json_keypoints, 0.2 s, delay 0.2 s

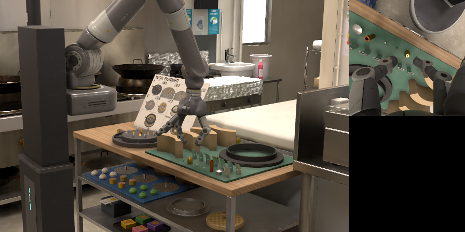R 432 -167 114, -3 4 -100, -51 86 5, 35, tips 0 -34 176, 30 125 157, 0 25 178, -30 125 157. Camera -743 -1751 632, 56 80 -21, 82 -57 1
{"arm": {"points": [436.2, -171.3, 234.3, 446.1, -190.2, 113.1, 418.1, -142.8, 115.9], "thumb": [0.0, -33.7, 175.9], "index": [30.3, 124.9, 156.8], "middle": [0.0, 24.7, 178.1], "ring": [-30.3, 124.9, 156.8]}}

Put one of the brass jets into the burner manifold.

{"arm": {"points": [440.0, -158.1, 202.5, 449.2, -173.3, 81.3, 422.5, -132.1, 84.1], "thumb": [0.0, -28.0, 175.9], "index": [30.3, 123.9, 156.8], "middle": [0.0, 24.3, 178.4], "ring": [-30.3, 123.9, 156.8]}}
